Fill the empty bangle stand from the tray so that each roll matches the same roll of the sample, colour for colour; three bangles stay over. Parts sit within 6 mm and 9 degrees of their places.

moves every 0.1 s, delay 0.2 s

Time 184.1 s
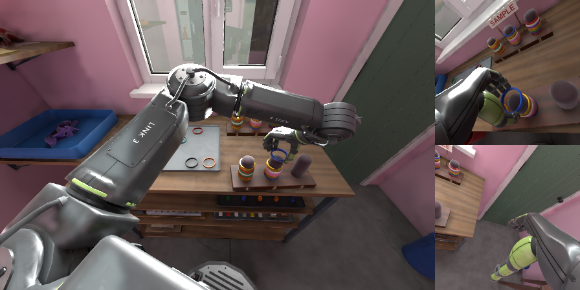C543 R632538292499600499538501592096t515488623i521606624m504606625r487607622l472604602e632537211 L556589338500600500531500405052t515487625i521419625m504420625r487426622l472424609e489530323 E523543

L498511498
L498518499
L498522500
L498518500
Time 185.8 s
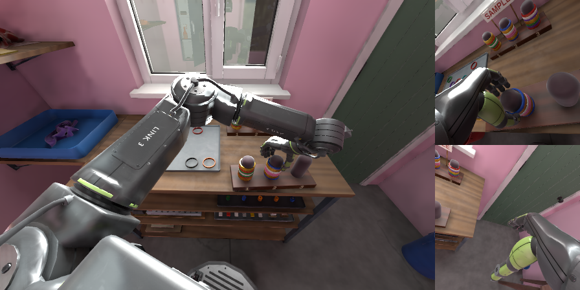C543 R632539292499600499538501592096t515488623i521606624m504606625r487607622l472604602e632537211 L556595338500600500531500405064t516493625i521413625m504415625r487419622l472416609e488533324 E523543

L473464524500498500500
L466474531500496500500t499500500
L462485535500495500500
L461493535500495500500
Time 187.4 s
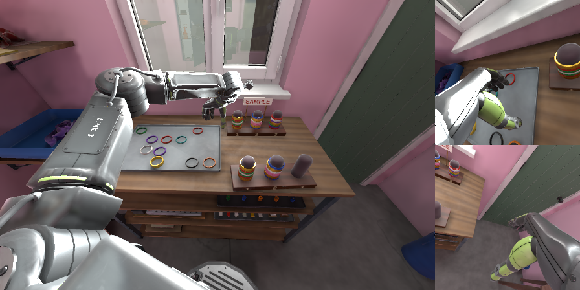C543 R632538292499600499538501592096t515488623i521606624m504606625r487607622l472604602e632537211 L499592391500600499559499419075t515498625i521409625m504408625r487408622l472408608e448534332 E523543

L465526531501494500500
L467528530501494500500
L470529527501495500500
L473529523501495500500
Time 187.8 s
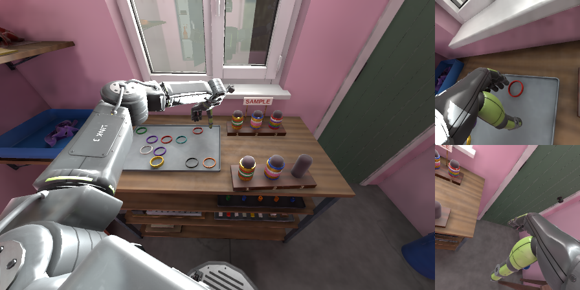C543 R632538292499600499538501592096t515488623i521606624m504606625r487607622l472604602e632537211 L484603405500600499567499426075t515498625i521408625m504408625r487408622l472408608e445542333 E523543

L480524516
L488517510501498500500
L495508504
hold
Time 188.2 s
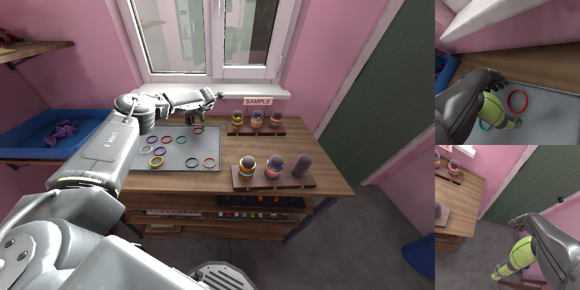C543 R632538292499600499538501592096t515488623i521606624m504606625r487607622l472604602e632537210 L473615414500600500571500430075t515498625i521408625m504408625r487408622l472408608e448551334 E523543

hold
L499499499500500500500
hold
L500503499t500496500i500506500m500505500r500504500l500505501
L501509499
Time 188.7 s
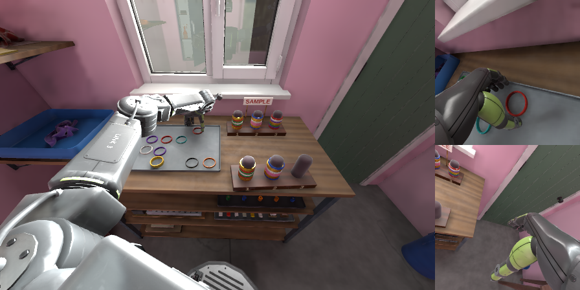C543 R632538292499600499538501592096t515488623i521606624m504606625r487607622l472604602e632537211 L473616415500600500571500430075t515498625i521408625m504408625r487408622l472408608e448552334 E523543

L501513499i500506500m500505500r500504500l500505501
L500512499t500496500i500506500m500505500r500505500l500500499
L500507499t500496500i500506500m500505500r500505500l499498499
Li500505500m500505500r500505500l499497498
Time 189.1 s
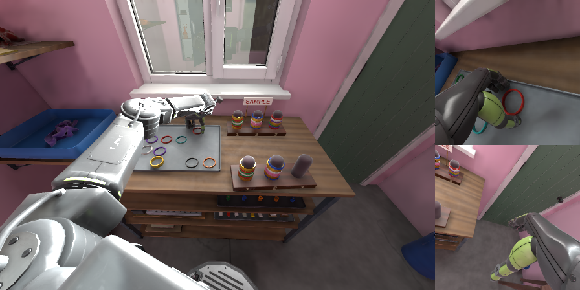C543 R632538292499600499538501592096t515488623i521606624m504606625r487607622l472604602e632537211 L474621415500600500571500430064t515494625i521416625m504414625r487413622l473417611e450554334 E523543

Lt500496500i500505500m500505500r500505500l499497498
Lt500496500i500505500m500505500r500505500l499497498
Lt500496500i500505500m500505500r500505500l499492498
L499500499t500501500i500499500m500505500r500505500
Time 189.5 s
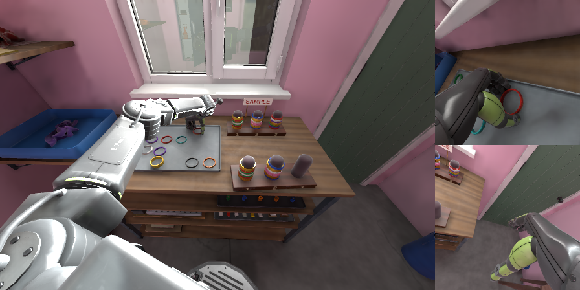C543 R632538292499600499538501592096t515488623i521606624m504606625r487607622l472604602e632537211 L474621415500600500571500430056t515491625i521420625m504419625r487419622l473418611e450554335 E523543

L501494497t501500500i499500500m501500500r500505500
L504485494t500495500i500502500
L511475487t500489500i500505500m501500500
L521470476t500487499i500506499m500503499
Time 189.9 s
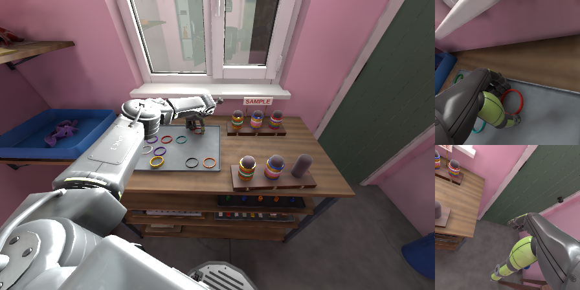C543 R632538292499600499538501592096t515488623i521606624m504606625r487607622l472604602e632537211 L474620414500600500571500430056t515492625i521421625m504421625r487425622l472410609e450554334 E523543

L530470467500504500500i500507499
L535473464499509500500t501489499i500508499m500505499r500501500
L537478464499513500500
L538481464499516500500e500481497
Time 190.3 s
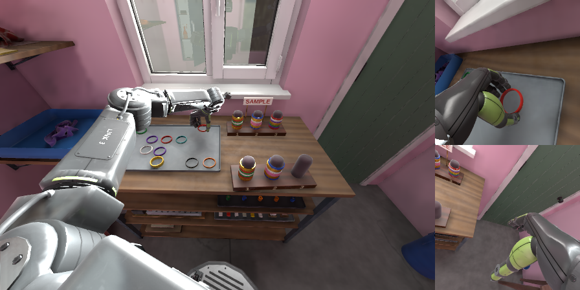C543 R632538292499600499538501592096t515488623i521606624m504606625r487607622l472604602e632537211 L487607402500600501567501426053t515489624i521421625m504421625r487426622l472410609e446544334 E523543

L539483464499517500500e504485498
L540483464499517499500e505488498
L540485464499518499500e509490499
L542486464499519500500e513491499
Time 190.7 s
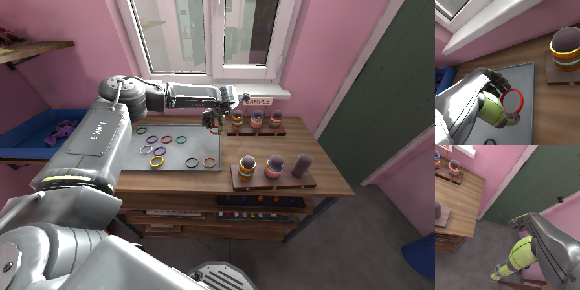C543 R632538292499600499538501592096t515488623i521606624m504606625r487607622l472604602e632537211 L504599387500600500547500412053t515489625i521421625m504421625r487427622l472410609e446538333 E523543

L543488465500519500500e517491499
L542489467500519500500
L543489467500520499500
L543491468499519499500
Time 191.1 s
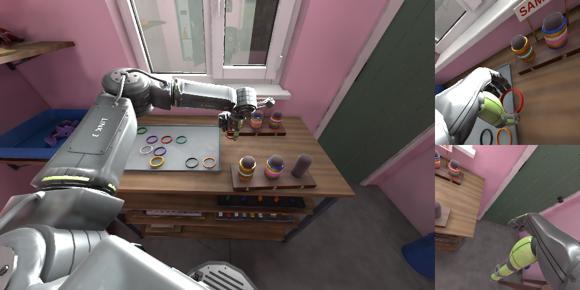C543 R632539292499600499538501592096t515488623i521606624m504606625r487607622l472604602e632537211 L522594372499600500520501402053t515489625i521421625m504421625r487427622l472410609e453534332 E523543

L544492469499519500500
L546492469500519500500
L546493471500518499500
L547494472500518499500
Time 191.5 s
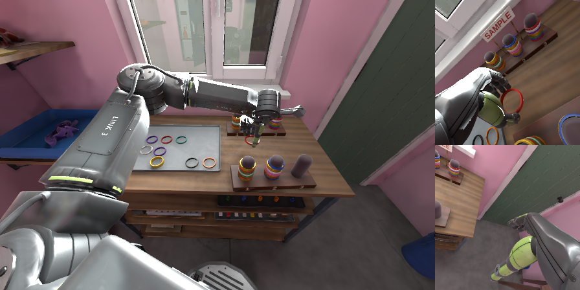C543 R632539292499600499538501592096t515488623i521606624m504606625r487607622l472604602e632537211 L540591360499600500495500400053t515489625i521421625m504421625r487427622l472410609e461532332 E523543

L547496473500517499500t502489499
L548496474500516499500
L548497476500514500500
L547497478500512500500
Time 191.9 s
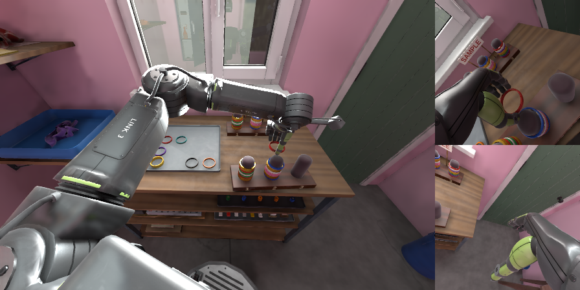C543 R632539292499600499538501592096t515488623i521606624m504606625r487607622l472604602e632537211 L560590349500600500470500405053t515489625i521421625m504421625r487427622l472410609e474532329 E523543

L540498482500508499500e534513487
L529499488e526518490
L515500494e516515494
L505499497
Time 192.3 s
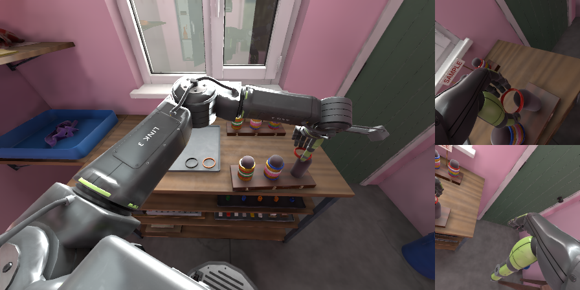C543 R632539292499600499538501592096t515488623i521606624m504606625r487607622l472604602e632537211 L581589340499600500456499410053t516489624i521421625m504421625r487427622l472410609e492537323 E523543

hold
hold
hold
L498504502
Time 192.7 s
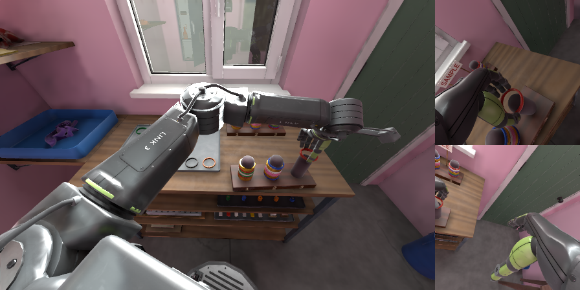C543 R632538292499600499538501592096t515488623i521606624m504606625r487607622l472604602e632537211 L582589339500600500456500410053t516489624i521421625m504421625r487427622l472410609e494539322 E523543

L498509504e500512502
L498519503e501522503
L499528501e501524502
L499533499e503528501
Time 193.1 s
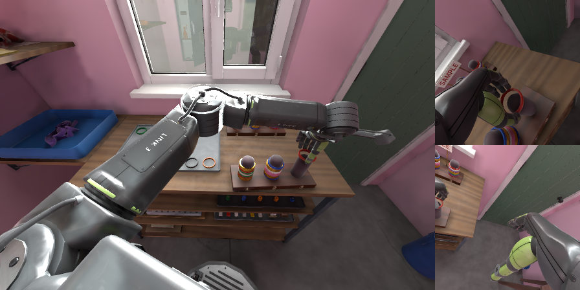C543 R632539292499600499538501592096t515488623i521606624m504606625r487607622l472604602e632537211 L582593341500600500456500410053t516489624i521421625m504421625r487427622l472410609e494543323 E523543

L499534499e502529501
L498531499t499488499e500523500
L498526500e500517499
L499517500
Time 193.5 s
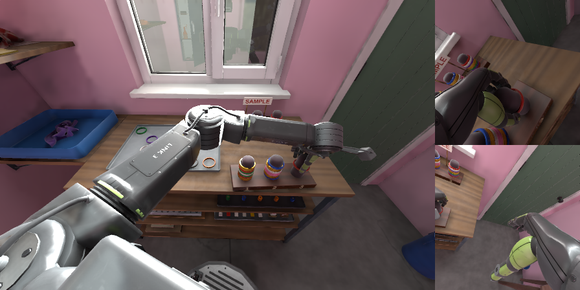C543 R632538292499600499538501592096t515488623i521606624m504606625r487607622l472604602e632536211 L582606340500600500456500410053t516490624i521422625m504422625r487427622l472410609e494552323 E523543

L499509500
L499506500
L498503500
hold
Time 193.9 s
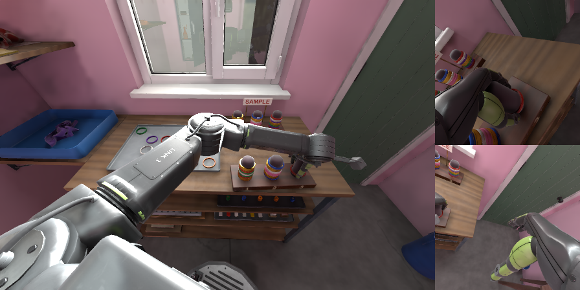C543 R632538292499600499538501592096t515488623i521606624m504606625r487607622l472604602e632537211 L582613340500600500456500410053t515490624i521422625m504422625r487427622l472410609e494557323 E523543

L498501501
Lt500491500i499505500m500502500
Lt500497500i500502500m500501500
L498500501t500501500i500499500m500499500r500499500l500499500
L498499501t500503500i500497500m500497500r500496500l500497499
L498497501t500505500i500495500m500495500r500494500l500495498
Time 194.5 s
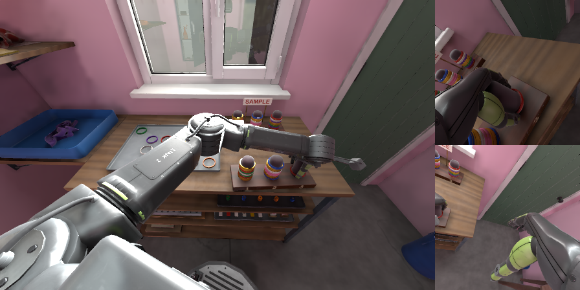C543 R632539292499600499538501592096t515488623i521606624m504606625r487607622l472604602e632537212 L582613340500600501456501410054t515491624i521421625m504421625r487427622l472410609e494557323 E523543

L498489501t500510500i500487500m500488500r500485500l500492497
L498478501t500510500i500490500m500490500r500486500l500496498
L499462500t500506500r500488500l500501500
L498450499t500499500
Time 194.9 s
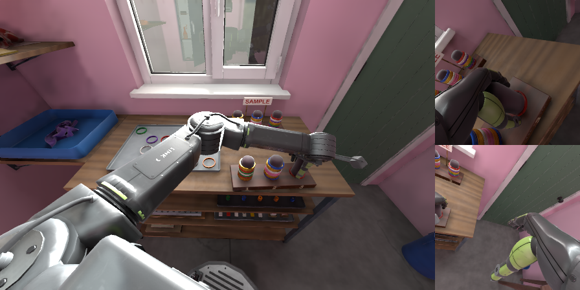C543 R632539292499600499538501592096t515488623i521606624m504606625r487607622l472604602e632537211 L582609341500600500456500410074t515500625i521410626m504411625r487413622l472403606e494555323 E523543

L491446502t500496500l500504502
L482449505
L469458510
L458468513500498500500l500499500
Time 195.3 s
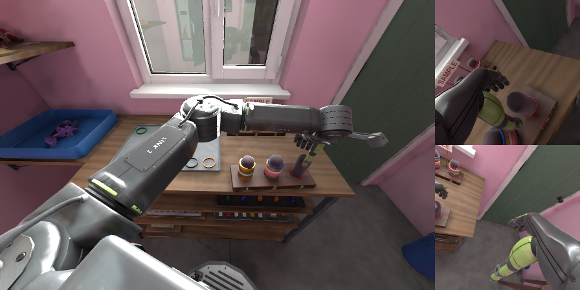C543 R632539292499600499538501592096t515488623i521606624m504606625r487607622l472604602e632537211 L580591341500600500456500410075t515499624i521409626m504409625r487408622l472407608e492546324 E523543

L451478516499496500500
L449484516499495500500e458496513
L448489517500494501500e458501511
L447493517500493501500e458499508
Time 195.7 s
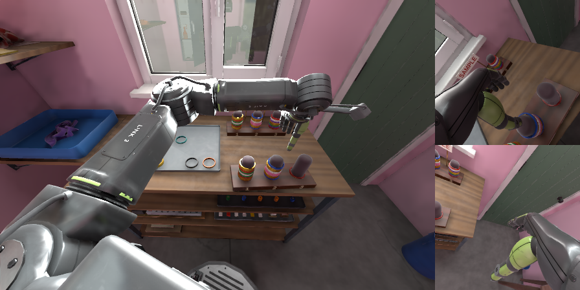C543 R632538292499600499538501592096t515488623i521606624m504606625r487607622l472604602e632537211 L560578348501600500460500408074t515498624i521409626m504409625r487408622l472408608e473538331 E523543

L447496517500493500500
L447499517499493500500
L447501517499492501500
L447502517500491501500
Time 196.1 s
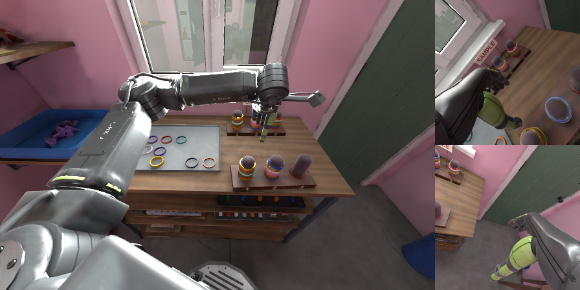C543 R632539292499600499538501592096t515488623i521606624m504606625r487607622l472604602e632537211 L537576355501600500470500405074t515498624i521409626m504409625r487408622l472408608e453539334 E523543

L448503516500491500500
L447505517500491500500
L447506517500491500500
L447507517500491501500
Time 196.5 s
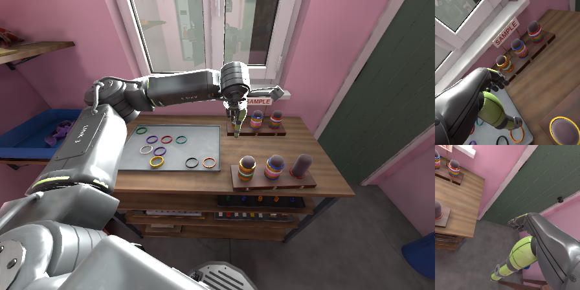C543 R632539292499600499538501592096t515488623i521606624m504606625r487607622l472604602e632537211 L518577362501600500481500402074t515498624i521409626m504409625r487408622l472408608e439540332 E523543

L448509516500491501500
L448510516500491500500
L448511516499491500500
L448511517500490500500
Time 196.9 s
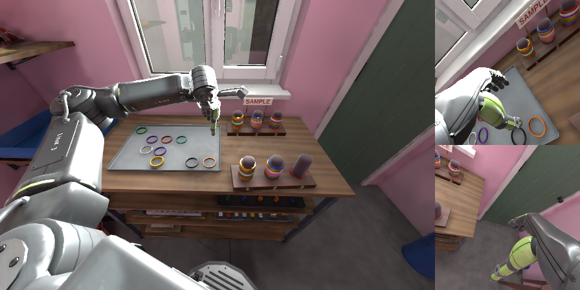C543 R632538292499600499538501592096t515488623i521606624m504606625r487607622l472604602e632537211 L496581369500600500495500400074t515498624i521409626m504409625r487408622l472408608e422544328 E523543

L449512517500490500500
L449514516500491500500
L450515516500492500500
L450516516500492501500
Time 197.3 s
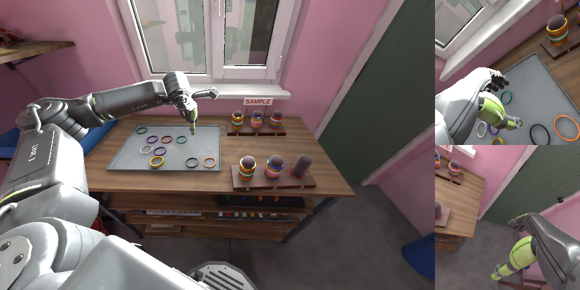C543 R632538292499600499538501592096t515488623i521606624m504606625r487607622l472604602e633537211 L471587377501600500511499401074t515498624i521409626m504409625r487408622l472408608e405549318 E523543

L450516516500491501500
L451518515501491500500
L451519515501492500500
L451521515500493500500
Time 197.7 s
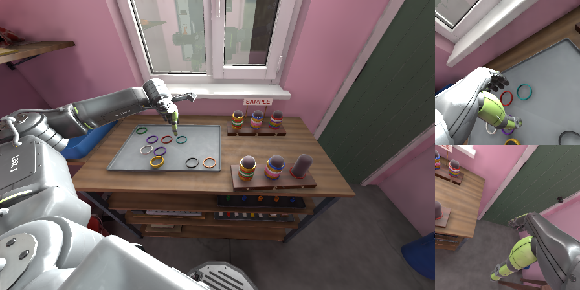C543 R632538292499600499538501592096t515488623i521606624m504606625r487607622l472604602e633537211 L450595384500600500523500403074t515498624i521409626m504409625r487408622l472408608e397552311 E523543

L453522515500494500500
L455524514501494500500
L457526513501494500500
L461526512501495500500
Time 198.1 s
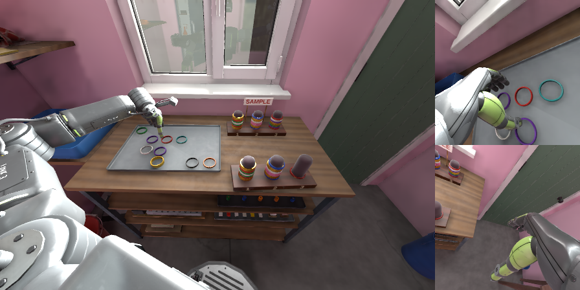C543 R632538292499600499538501592096t515488623i521606624m504606625r487607622l472604602e633537211 L429605391500600499532499405074t515498624i521409626m504409625r487408622l472408608e392554305 E523543

L471521509
L481515505
L491507502
hold
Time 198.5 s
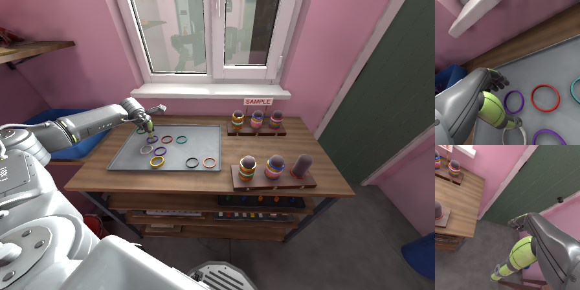C543 R632538292500600499538501592096t515488623i521606624m504606625r487607622l472604602e633537211 L417615395501600500536499407074t515498624i521409626m504409625r487408622l472408608e391556304 E523543

hold
hold
hold
hold
L501498499
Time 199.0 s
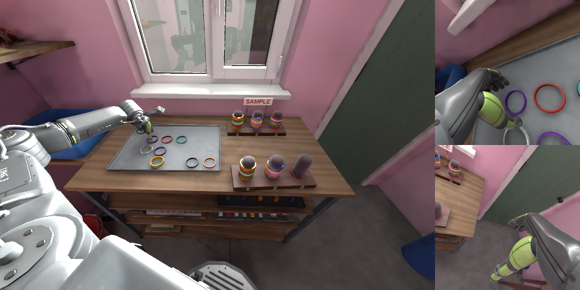C543 R632538292500600499538501592096t515488623i521606624m504606625r487607622l472604602e633537211 L416616395500600500536500407074t515498624i521409626m504409625r487408622l472408608e391556304 E523543

hold
L501499499
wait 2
L500506500t500495500i500504500m500505500r500504500l500505501
L499513500e502499504
L499514500i500504500m500505500l500505501
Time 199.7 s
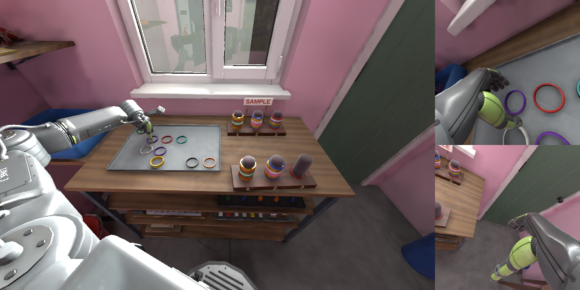C543 R632538292500600499538501592096t515488623i521606624m504606625r487607622l472604602e633537211 L416616395500600500536500407074t515498624i521409626m504409625r487408622l472408608e391556304 E523543

L499509500500499500500t500496500i500505500m500505500r500504500l500501499
L500505499t500496500m500505500r500504500l499498499
L500502499t500496500i500505500m500505500r500504500l499497498
Lt500496500i500505500m500505500r500505500l499497498
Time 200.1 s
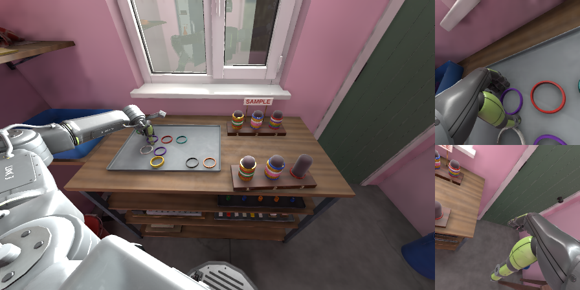C543 R632538292499600499538501592096t515488623i521606624m504606625r487607622l472604602e633537211 L416621396500600500537500407061t515492624i521415625m504416625r487414622l474418611e392556305 E523543

Lt500496500i500505500m500505500r500505500l499497498
L500501498t500496500m500505500r500505500l499492498
L501499497t499501500i500505500m500499500r500505500
L504491496i500505500m500499500r500505500
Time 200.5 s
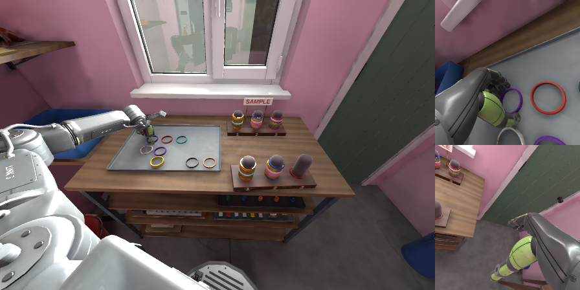C543 R632538292499600499538501592096t515488623i521606624m504606625r487607622l472604602e633537211 L416621396500600501537500407055t516489624i521418625m504419625r487420622l473417611e392556305 E523543

L509481495t500499500i499500500m500501500
L521472489t501492500i500501500m500502500
L534469483t501487499i500502500m500503500
L542471480500501500500t501487499i500505500m500503500
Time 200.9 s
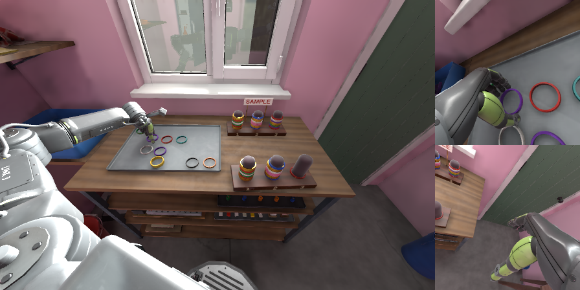C543 R632538292500600499538501592096t515488623i521606624m504606625r487607622l472604602e633537211 L419616394500600500537500407056t515491624i521420626m504419625r487424622l472410609e392555304 E523543

L545476479500503500500i500506499m500504499
L547480478500504500500i500508499m500506499r500501500
L548482478499505500500t500489499
L549484478499507500500
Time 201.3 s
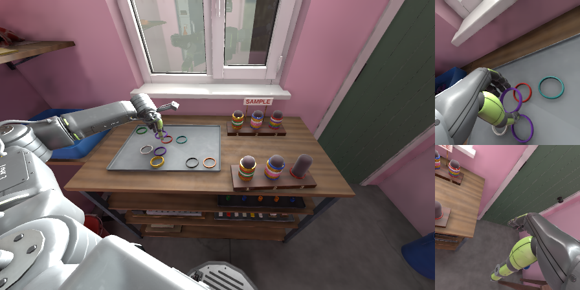C543 R632538292500600499538501592096t515488623i521606624m504606625r487607622l472604602e633537211 L439604385500600501534501406053t516487624i521419625m504419625r487425622l472410609e393554306 E523543

L548486479499508500500
Re500500501 L549487479500509500500e517493517
L549488479500509500500
L550489479500510500500
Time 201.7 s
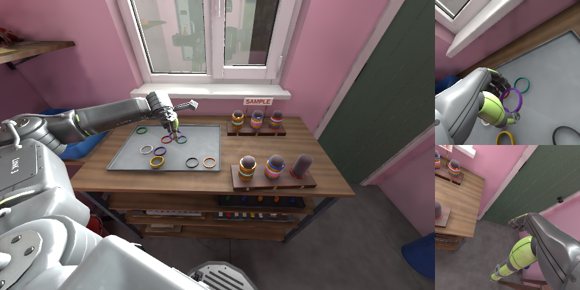C543 R632538292500600499538501592096t515488623i521606624m504606625r487607622l472604602e633537211 L460598376500600500523500403053t515487624i522419625m504419625r488425622l472410609e399552313 E523543

L550491479499510500500
L549491480499510500500
L550491481500510500500
L551491480500511499500
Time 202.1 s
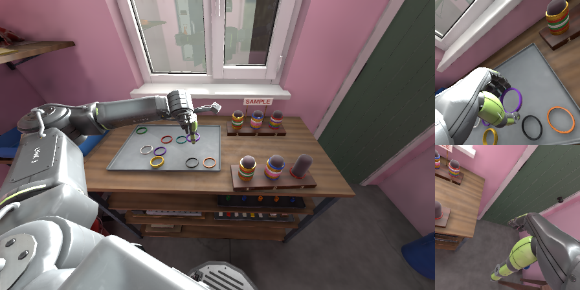C543 R632538292499600499538501592096t515488623i521606624m504606625r487607622l472604602e633537211 L481594368499600500509500400053t515487624i522419625m504419625r487425622l472410609e410550322 E523543

L551492480500511499500
L550493481500511500500
L550494482500511500500e539492514
L550495483500511499500
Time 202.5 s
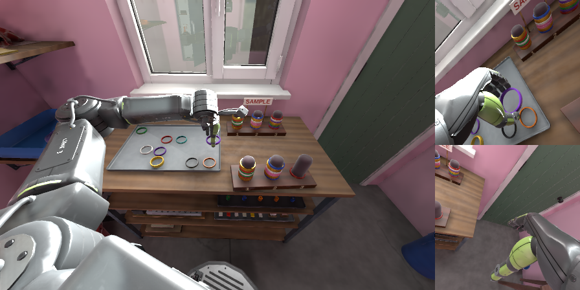C543 R632538292499600499538501592096t515488623i521606624m504606625r487607622l472604602e632537211 L504591360499600500493500400053t515487624i522419625m504419625r487425622l472410609e425549329 E523543

L551495483500511499500
L551496483500510499500
L551496484500510500500
L551497485500510500500
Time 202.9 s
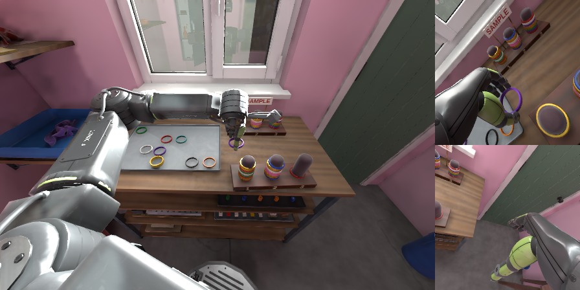C543 R632538292499600499538501592096t515488623i521606624m504606625r487607622l472604602e632537211 L526589353500600500477500403053t515487624i522419625m504419625r487425622l472410609e443545334 E523543

L551497485500509499500
L551498486500508499500
L552498486500508499500
L552499487501507499500
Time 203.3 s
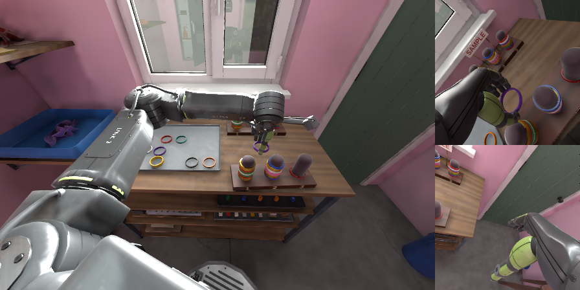C543 R632538292499600499538501592096t515488623i521606624m504606625r487607622l472604602e632537211 L548588347499600499464499407053t515487624i522419625m504419625r487425622l472410609e463545334 E523543

L551500488501506499500
L550500489
L546500491500502499500
L535500494
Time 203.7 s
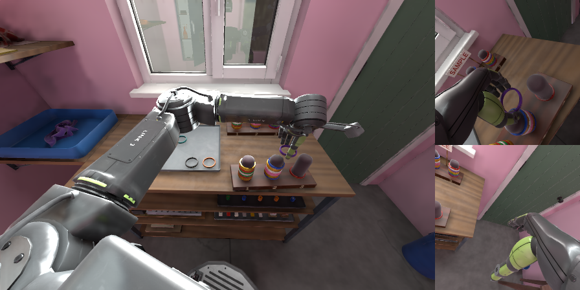C543 R632538292499600499538501592096t515488623i521606624m504606625r487607622l472604602e632537211 L571589342499600499456499410053t515487624i522419625m504419625r487425622l472410609e483544328 E523543

L523500496
L510500498
hold
Lt502489499i499507499
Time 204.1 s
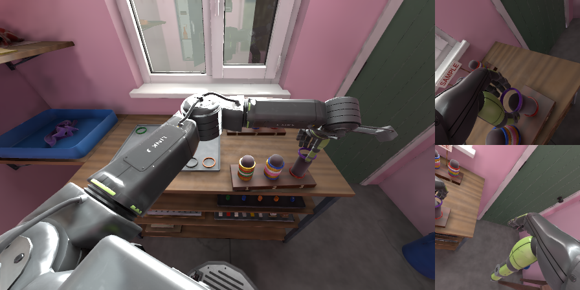C543 R632538292499600499538501592096t515488623i521606624m504606625r487607622l472604602e632536212 L582589340500600499455499411053t515487624i522419625m504419625r487425622l472410609e494545323 E523543

hold
hold
hold
L498498500
